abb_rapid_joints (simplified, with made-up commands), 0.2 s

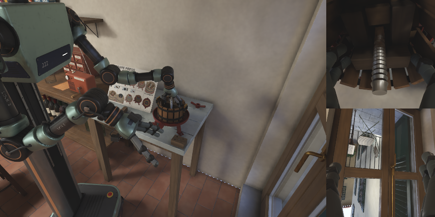R joints -1 5 127 1 -75 -89, 554 -263 325, 78 -5 -62, 0 100 -8, 126, tips 0 -75 146, 12 74 147, -12 74 147. L joints 29 -1 69 -16 -89 -35, 607 294 153, 15 27 -95, -83 56 3, 101, tips 0 59 146, 12 -62 147, -12 -58 147. Torso joints 938. Base. Camera 594 -681 730, -4 85 -53, 100 6 2
T_ROB_R: MoveAbsJ [-0.5,5.4,127.1,0.7,-75.1,-89.4], v10, fine, tool0;
T_ROB_R: g_MoveTo 126.1;
T_ROB_R: Set_thumb [0.0,-74.9,145.6];
T_ROB_R: Set_index [11.5,73.6,146.7];
T_ROB_R: Set_middle [-11.5,73.6,146.7];
T_ROB_L: MoveAbsJ [29.1,-0.7,69.1,-16.0,-89.2,-35.2], v10, fine, tool0;
T_ROB_L: g_MoveTo 101.5;
T_ROB_L: Set_thumb [0.0,58.9,145.7];
T_ROB_L: Set_index [11.5,-61.6,146.8];
T_ROB_L: Set_middle [-11.5,-57.8,146.5];
Set_torso [938.3];
Set_base [0.0,0.0,0.0];

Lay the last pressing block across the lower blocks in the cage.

T_ROB_R: MoveAbsJ [-0.5,5.3,127.1,0.5,-75.1,-89.5], v10, fine, tool0;
T_ROB_L: MoveAbsJ [29.1,-0.9,71.5,-16.2,-91.6,-35.9], v80, fine, tool0;
T_ROB_L: g_MoveTo 101.2;
T_ROB_L: Set_thumb [0.0,59.3,145.3];
T_ROB_L: Set_middle [-11.5,-57.4,146.6];
Set_base [0.2,0.1,0.0];
